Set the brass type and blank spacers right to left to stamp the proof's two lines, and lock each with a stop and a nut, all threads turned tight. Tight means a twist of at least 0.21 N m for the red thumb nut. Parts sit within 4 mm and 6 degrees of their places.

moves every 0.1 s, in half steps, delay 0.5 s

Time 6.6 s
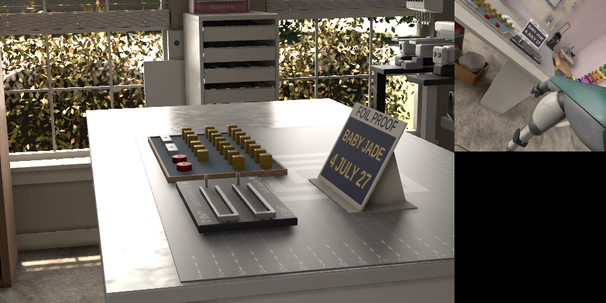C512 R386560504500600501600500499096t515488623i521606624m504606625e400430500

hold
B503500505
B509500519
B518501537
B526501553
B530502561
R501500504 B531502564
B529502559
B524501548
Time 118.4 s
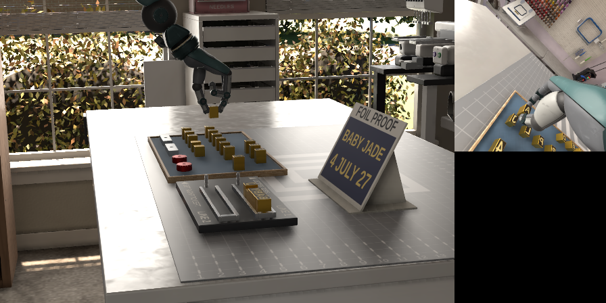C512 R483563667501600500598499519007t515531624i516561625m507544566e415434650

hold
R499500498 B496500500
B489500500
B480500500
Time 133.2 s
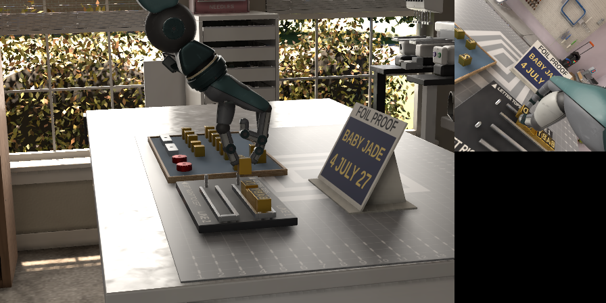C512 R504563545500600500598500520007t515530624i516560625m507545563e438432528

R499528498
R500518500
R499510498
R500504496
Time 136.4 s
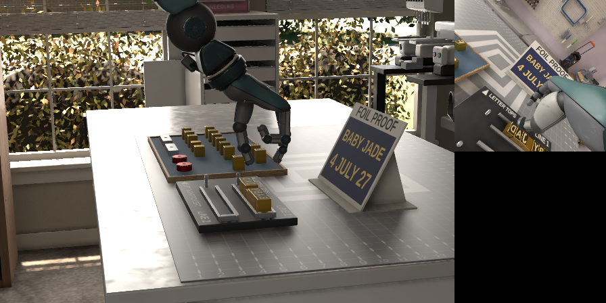C512 R511564546500600500598500520018t515524624i516569625m506543573e438436528

B530500500
B542500500
B551500500
B558500500
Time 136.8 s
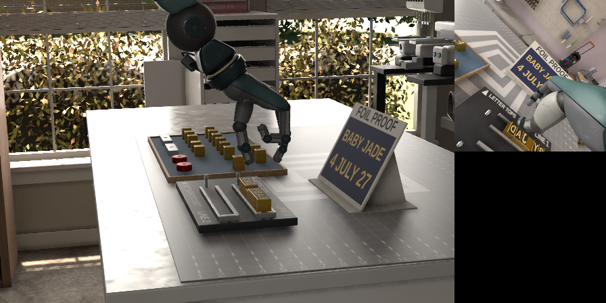C512 R511563548500600500598500520018t515524624i516569625m506543573e438436529

B563500501
B566500501
B565500500
B561500500
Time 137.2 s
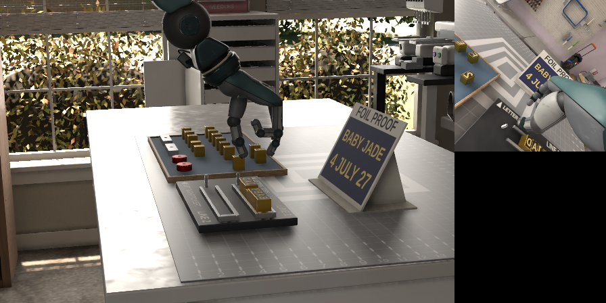C512 R508563564500600500598500520018t515524624i516569625m506543573e435436546

B556500500
B549500500
B539500500
B527500501
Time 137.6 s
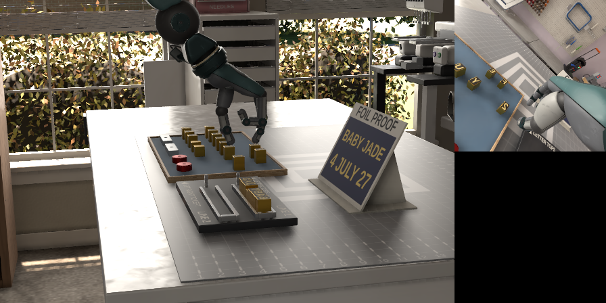C512 R503563591500600499598500520018t515524624i516569625m506543573e430436573

B514500500
hold
hold
hold
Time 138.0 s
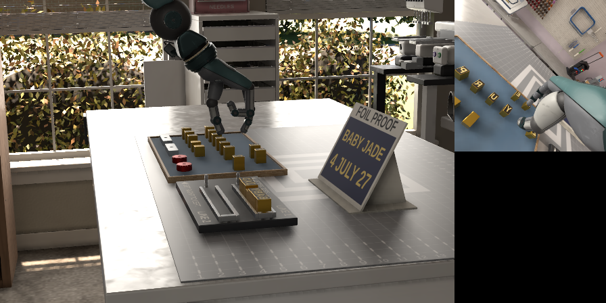C512 R498563612500600499598500520018t515524624i516569625m506543573e426436594

hold
hold
hold
hold
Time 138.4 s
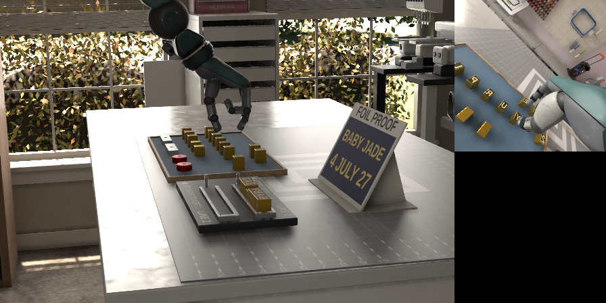C512 R498563615500600500598500520018t515524624i516569625m506543573e425436597

R518502501
R537506507
R554516506
R561524506
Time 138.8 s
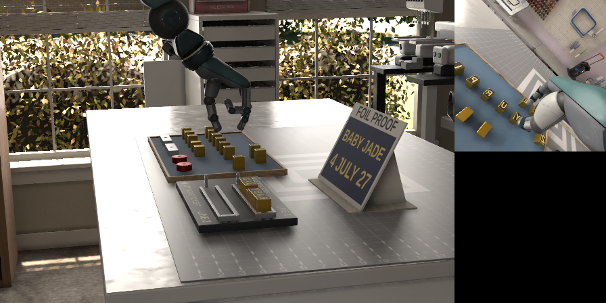C512 R498563615500600500598500520018t515524624i516569625m506543573e425436597

R540536503
R514544503i499501500
R501536502t501505499i500497499
R500524500t500505500i499497500
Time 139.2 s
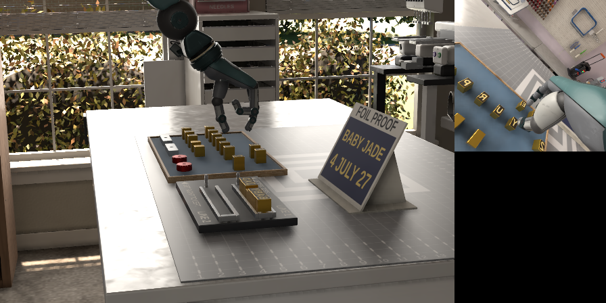C512 R507566616500600499598501520018t515524624i516569625m506543573e426441597

R500512500
R499506498t500503501i500498501
R500502500t500504500i500496500
Rt500504500i500495500
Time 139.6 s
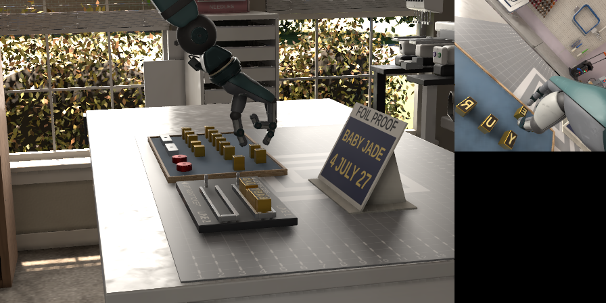C512 R510573617500600499598500520015t515526624i515568625m506543574e427453597

Rt500505500i500495500
Rt500499500i500497500
Rt500504499i501496499
Rt501510497i502491497m500500498
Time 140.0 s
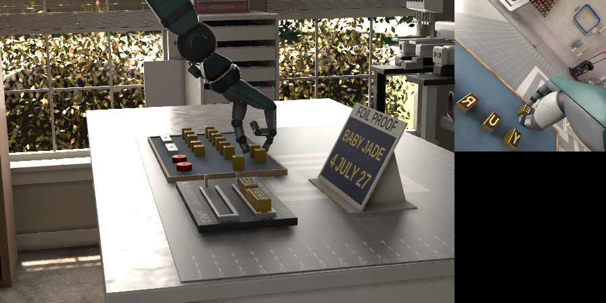C512 R510575617500600499598500520010t515530625i515566625m506543574e427455597

R500498500t501514496i502488496m500500497
R500486500m500500497
R497470499t501514496i501488496m500500497
R488452498m500500497
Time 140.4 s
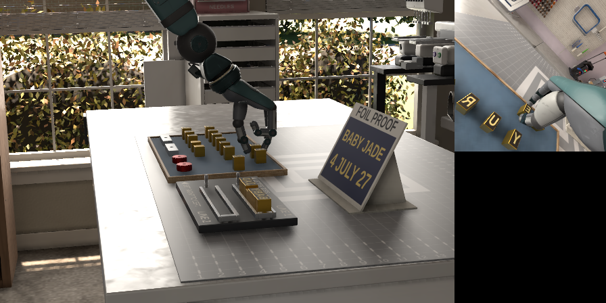C512 R510575617500600499598500520007t515531625i515563625m506543574e427455597

R475444497m500500497
R446458494
R418480490m500500497
R416494490
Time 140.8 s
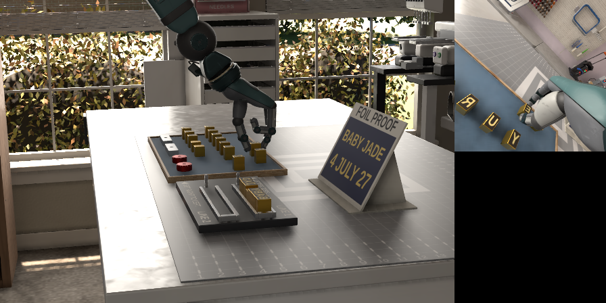C512 R510571617500600499598500520006t515532624i515562625m506543570e427452597

R434498492
R464500495m500501497
hold
hold
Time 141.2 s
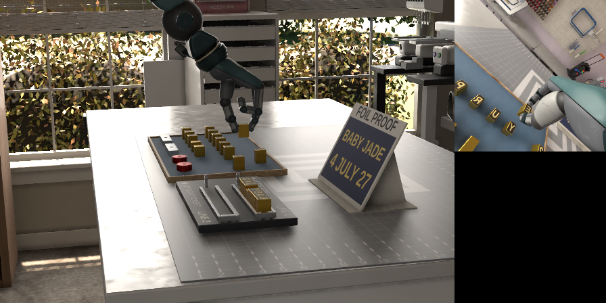C512 R497563615500600500598500520006t515532624i515562625m506543566e425437597

hold
B499500500
B493500500
R500500500 B482500500
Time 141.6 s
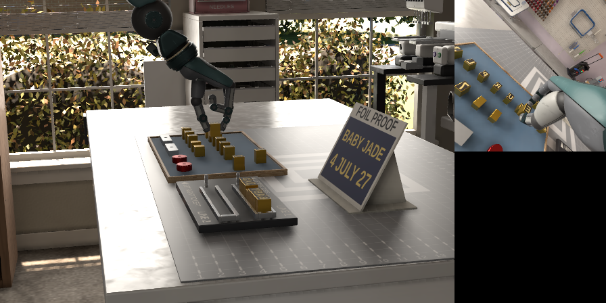C512 R490563614500600500598500520006t515532624i515562625m506544564e424432597

B469500500
B458500499
B449500499
B442500499
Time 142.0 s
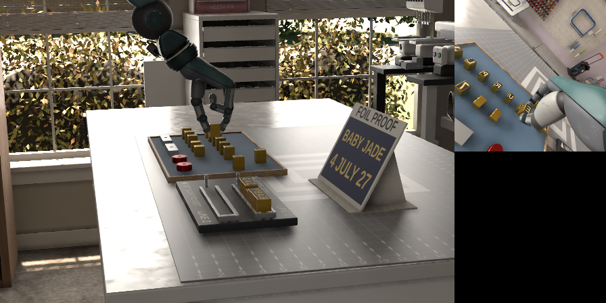C512 R491563614500600500598500520006t515532624i515562625m506544563e424432596

B437500499
B435500499
B437500499
B441500499
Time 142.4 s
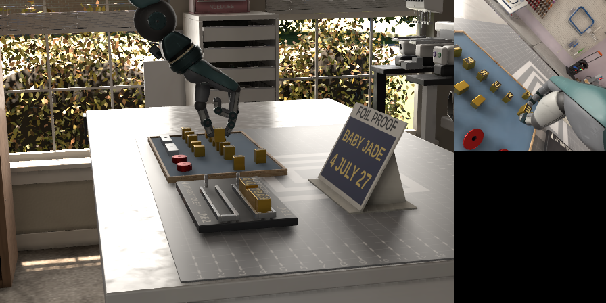C512 R495563594500600500598500520006t515532624i515562625m506544563e428432580

B449500499
B458500499
B469500500
B481500500
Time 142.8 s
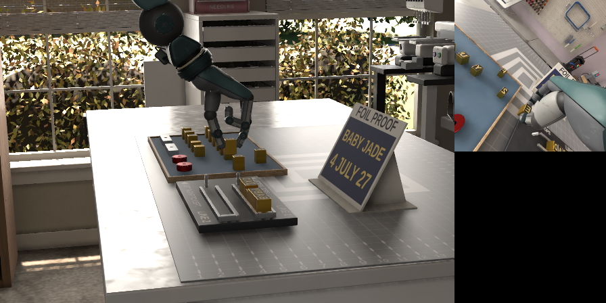C512 R499563569500600500598500520006t515532624i515562625m506544563e433432553

hold
hold
hold
hold
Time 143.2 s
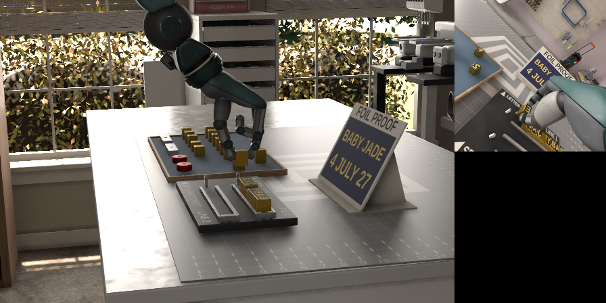C512 R503563549500600500598500519006t515532624i515562625m506544563e436432534

hold
R499508496
R499518498
R499530498
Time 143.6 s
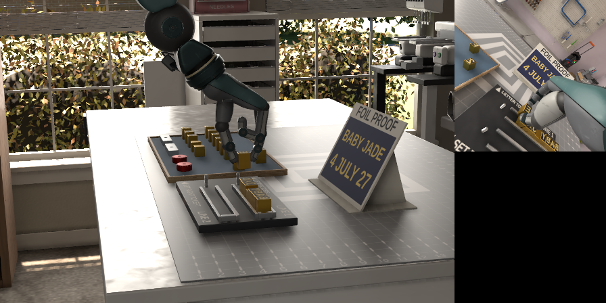C512 R503563550500600500598500519006t515532624i515562625m506544563e437432532

R499536498
R499532498
R500522500t503514496m500501500
R499512498
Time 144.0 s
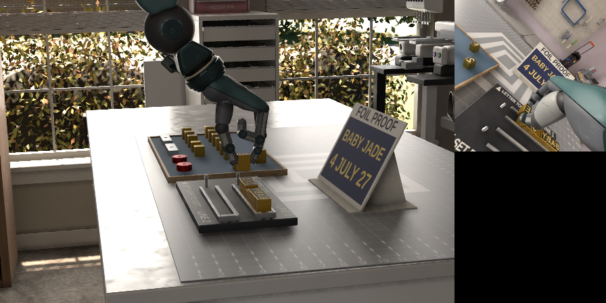C512 R503566549500600500598500519006t515532624i515562625m506544563e437434532

R500506496
R500502496
R501502497
hold
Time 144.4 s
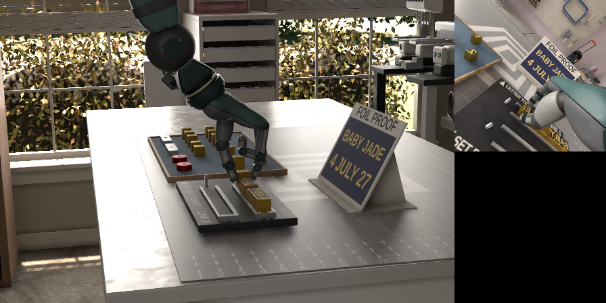C512 R503572549500600499598500519006t516532624i515562625m506545563e438440532

hold
Rt501513496
hold
R500500500t500510497i501491498
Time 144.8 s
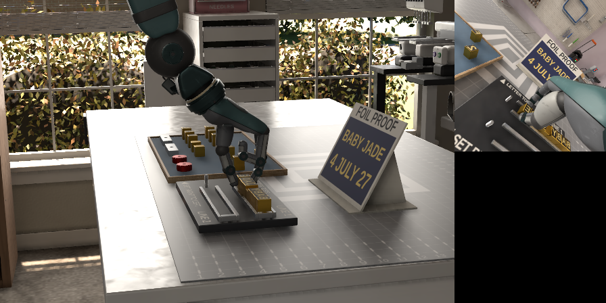C512 R503573548500600499598500519006t516532625i515562625m506545563e439441532

Rt500503499i500497499
Rt500499500i500501500
R500502500t500497500i500503500
Rt500495500i500505500
Rt500492500i500507500m500498503
Rt500495500i500504500m500499504
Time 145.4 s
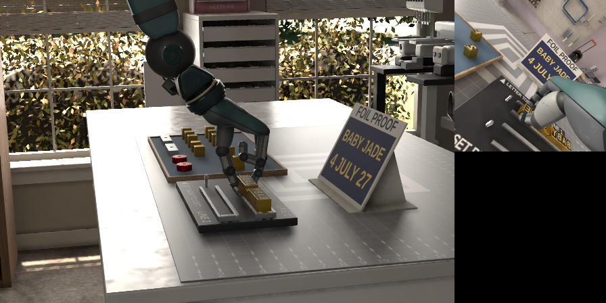C512 R503573548500600499598500519007t516532625i515562625m506545563e439441532

Rm500498507
Rt499500500m500499507
R500498500m500500503
R500494500m500500502
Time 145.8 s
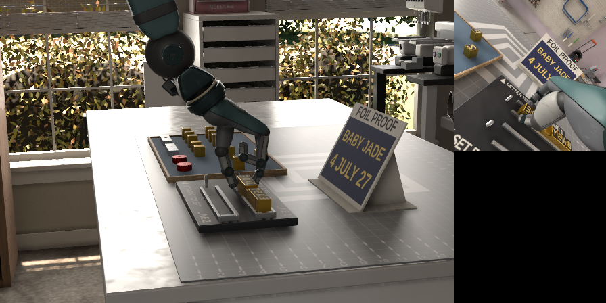C512 R503573548500600499598500519013t516528625i515567625m506545563e439441532

R500486500m500500502
R498476501
R492464501m500500502
R485456500m500501502
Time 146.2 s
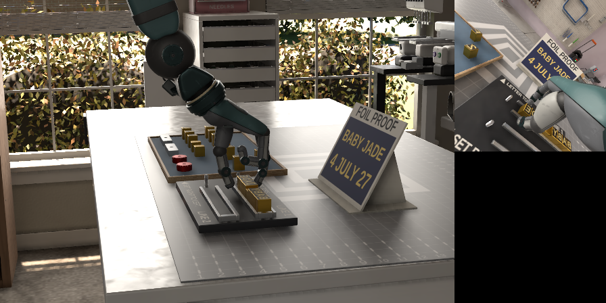C512 R503573548500600499598500519017t515524625i515570625m507543571e439441532

R471466498
R465482499
R474494500
hold
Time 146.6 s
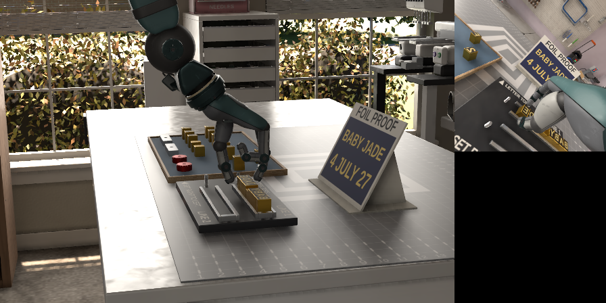C512 R503570548500600499598500519017t515524625i515570625m507543573e438436532

R498500501500502500500
hold
R500500500500500500500
hold
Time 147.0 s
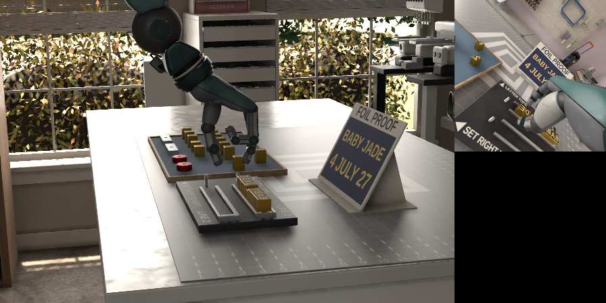C512 R497563548500600500598500519018t515524625i515570625m507544574e436429532

B505500500
B512500500
B521500500
B530500500
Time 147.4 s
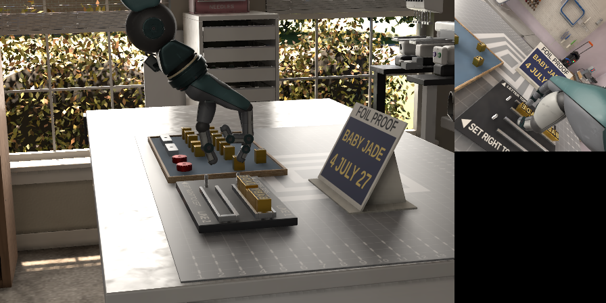C512 R497563548500600500598500519018t515524625i515570625m507544574e436429532

B538500500
B545500500
B552500500
B558500500
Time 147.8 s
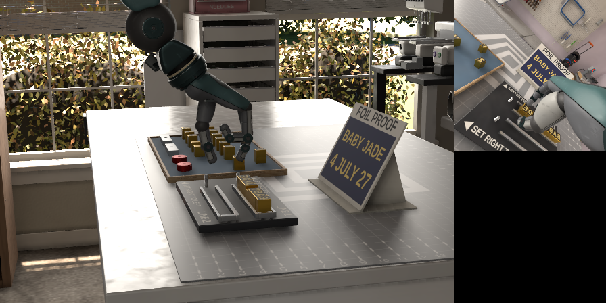C512 R496563552500600500598500519018t515524625i515570625m507544574e435429537

B562500500
B566500500
B569500500
B571500500
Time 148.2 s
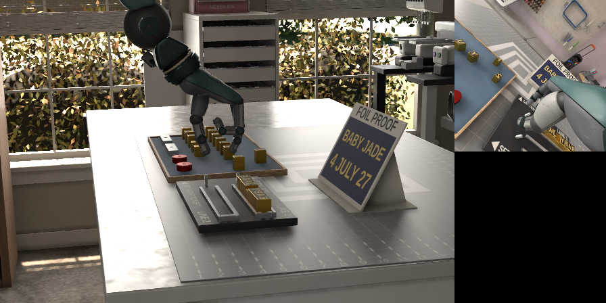C512 R492563570500600500598500519018t515524625i515570625m507544574e432429555

B571500500
B570500500
B568500500
B566500500
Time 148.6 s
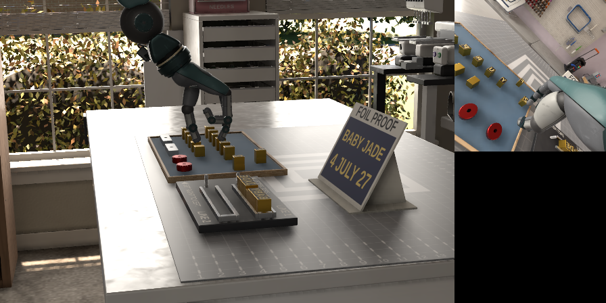C512 R487563598500600500598500519018t515524625i515570625m507544574e426429583

B562500500
B556500500
B550500500
B544500500
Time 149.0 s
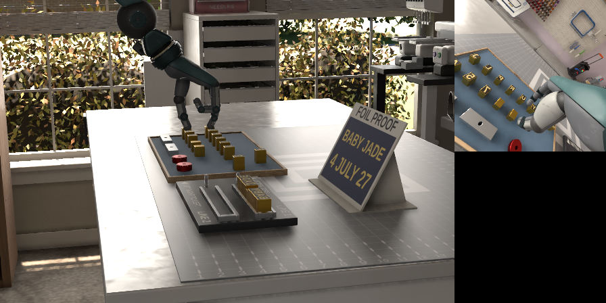C512 R481563628500600500598500519018t515524625i515570625m507544574e421429612

B537500500
B528500500
B519500500
B511500500
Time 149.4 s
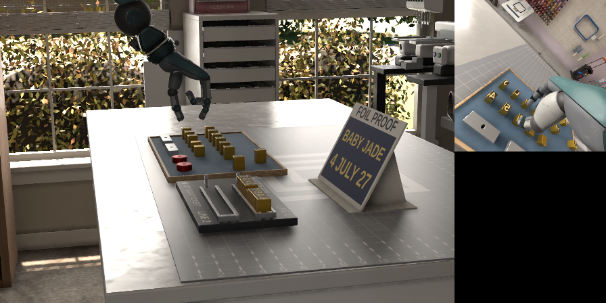C512 R477563652500600500598500519018t515524625i515570625m507544574e416429637

hold
hold
hold
hold
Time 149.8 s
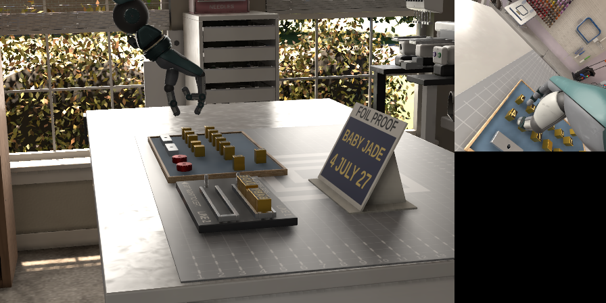C512 R474563665500600500598500519018t515524625i515570625m507544574e414429649

hold
R498516501
R497534499
R499542498
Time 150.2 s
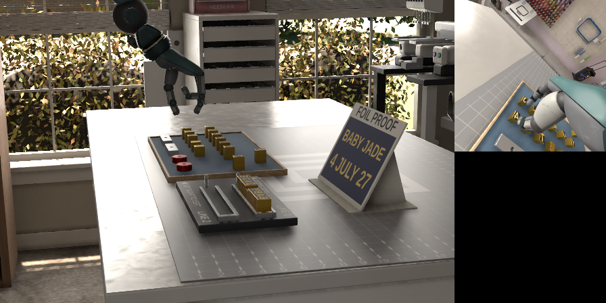C512 R474563666500600500598500519018t515524625i515570625m507544574e413429650

R500542500t500502500
R500534500t500506499i500495499m500500499
R500520500t500506500i500495500m499500500
R500510500t500505500
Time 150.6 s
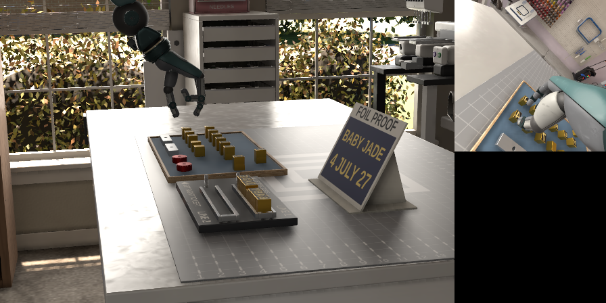C512 R474567666500600500598500519018t515524625i515570625m507544574e414432650

R500506500t500504500i500497500
Rt500504500i500495500
Rt500505500
Rt500502499i500499499
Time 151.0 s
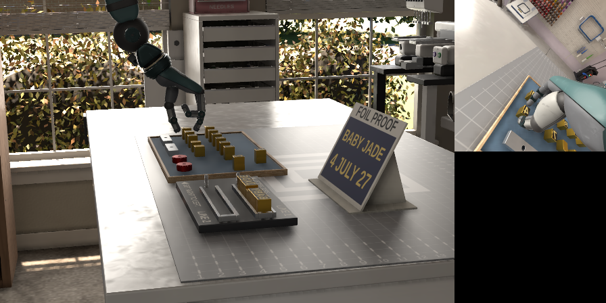C512 R474574666500600500598500519012t515529624i515566625m506544574e416439651

Rt501507498i501494498m500500498
Rt501511496i502489496m501500497
Rt501512496i502488496
R500498500t501512496i502488496m500500497
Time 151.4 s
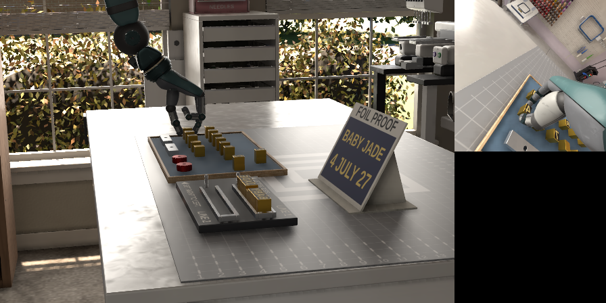C512 R474575666500600500598500519007t515532625i515564626m506544574e416440651

R500488500m500500497
R497474499m500500497
R493456499m500500497
R488446498
R473456496m500500497
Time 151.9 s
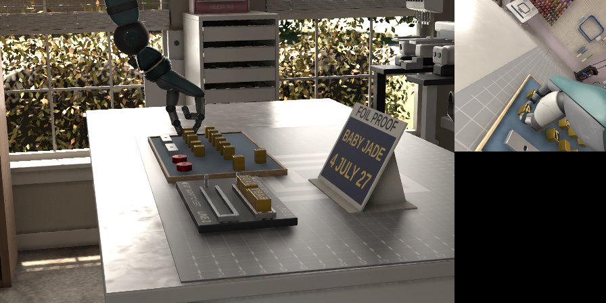C512 R474575666500600500598500519005t515533624i516563625m507544571e416440651

R461474494
R471490497m500500497
hold
hold
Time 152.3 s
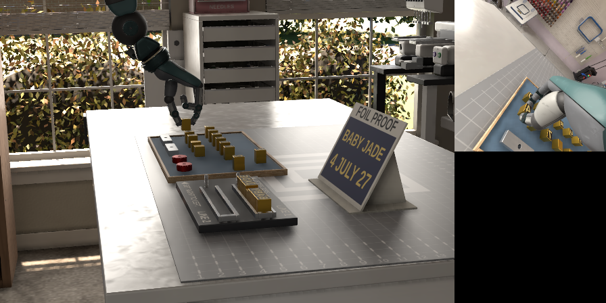C512 R472565665500600500598500519005t515533624i516563625m506544567e414432650

Rm500501498
hold
B496500500
B490500500
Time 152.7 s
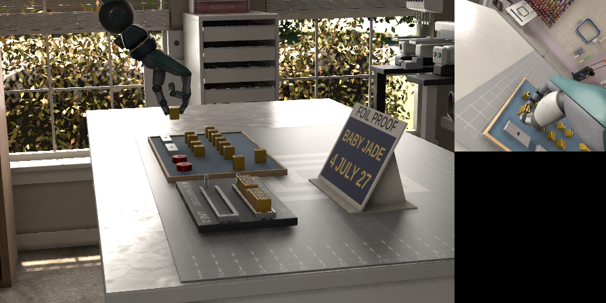C512 R467563665500600500598500519006t515533624i516563625m507544564e413427650

B482500500
B475500500
B468500500
B462500500
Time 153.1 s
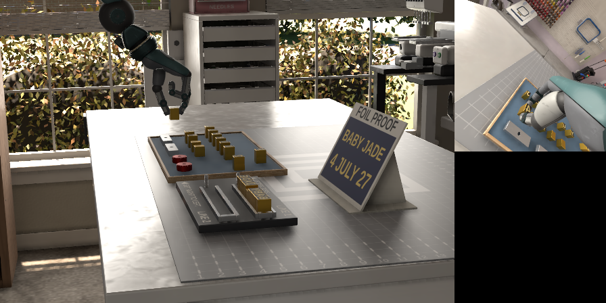C512 R467563664500600500598500519006t515533624i516563625m507545562e413427650

B456500500
B450500500
B444500500
B439500500
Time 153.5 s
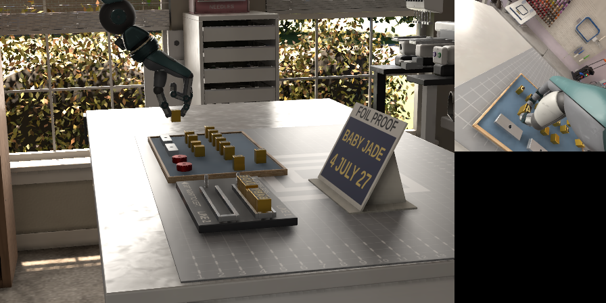C512 R469563654500600500598500519006t515533624i516563625m507545562e415427640

B436500500
B433500500
B430500500
B428500501
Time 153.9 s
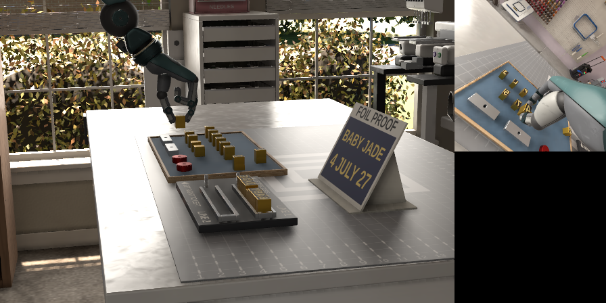C512 R474563631500600500598500519006t515533624i516563625m507545562e419427619

B428500501
B427500500
B427500500
B428500500
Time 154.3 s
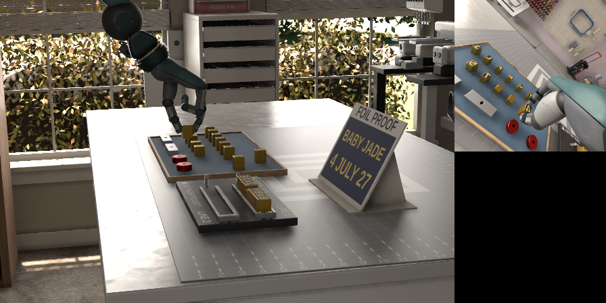C512 R478563606500600500598500519006t515533624i516563625m507545562e424427591

B430500500
B433500500
B437500500
B440500500
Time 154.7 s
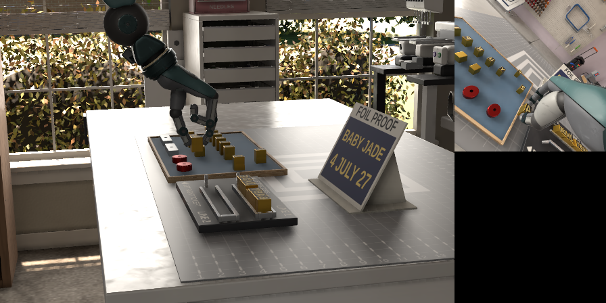C512 R485563571500600500598500519006t515533624i516563625m507545562e430427560

B445500500
B450500500
B456500500
B462500500
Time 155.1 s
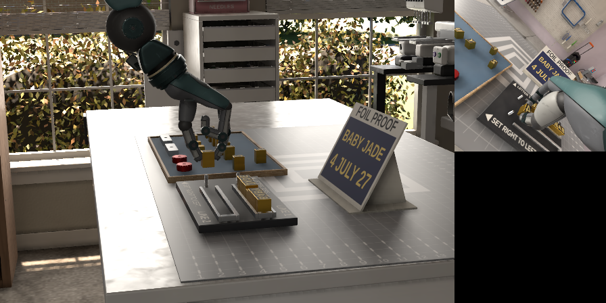C512 R490563543500600500598500519006t515533624i516563625m507545562e435427532

B469500500
B476500500
B483500500
B490500500
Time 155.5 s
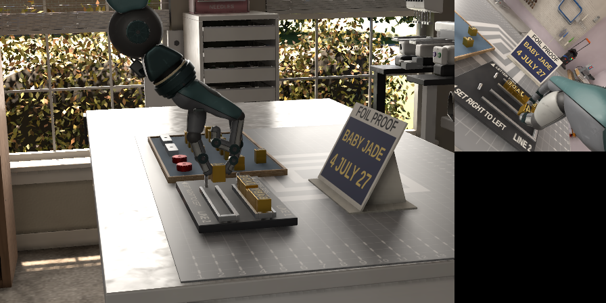C512 R494563525500600500598500519006t515533624i516563625m507545562e440427510

hold
Rt502512497
hold
hold
